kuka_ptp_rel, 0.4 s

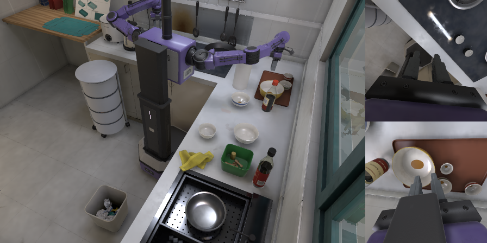R joints 115 65 60 60 58 120 21, 507 -577 968, -15 -5 -99, 92 35 -16, 23. L joints 152 85 60 132 -10 -141 -30, 330 311 1080, 1 0 -100, 71 -70 1, 30. Torso joints 710. Base. Camera -1086 -898 1899, 59 40 -70, 57 -82 2

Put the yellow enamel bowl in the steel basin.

R: PTP_REL {A1 -9.17, A2 -4.40, A3 1.80, A4 -8.91, A5 6.27, A6 -8.09, A7 0.21}
L: PTP_REL {A1 0.10, A2 0.18, A3 0.01, A4 0.11, A5 0.15, A6 -0.20, A7 0.17}
